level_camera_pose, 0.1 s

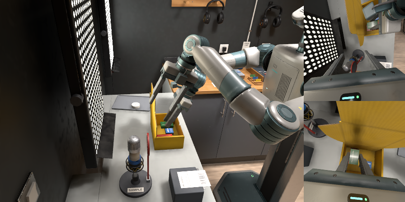R 82 627 861, -46 88 -5, -10 0 100, 37. L 44 442 727, -43 90 1, 90 42 10, 81. Base. Camera 754, 0 51 86, 100 -1 0
R521657465454588495490500600037 L511611432457590501590542510081 B500500500

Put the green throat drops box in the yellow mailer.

R520658465454588495490500600034 L511610432458591501590542510082
